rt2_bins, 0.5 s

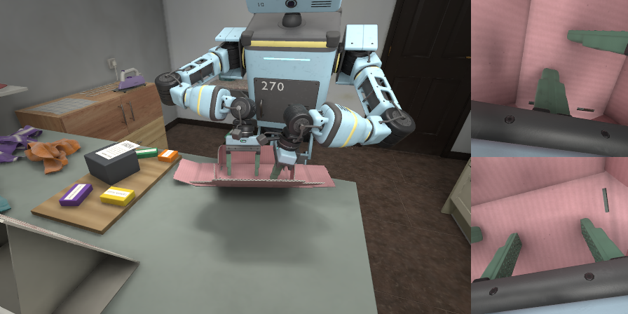R 468 -72 868, 32 9 -94, 27 -96 0, 80. L 463 31 867, -1 -25 -97, -96 -27 8, 0. Base. Camera 1114 113 1305, -83 -27 -49, -31 95 -1

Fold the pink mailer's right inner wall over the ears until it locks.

0 146 157 128 128 127 75 70 168 155 127 128 128 74 255 128 128 128
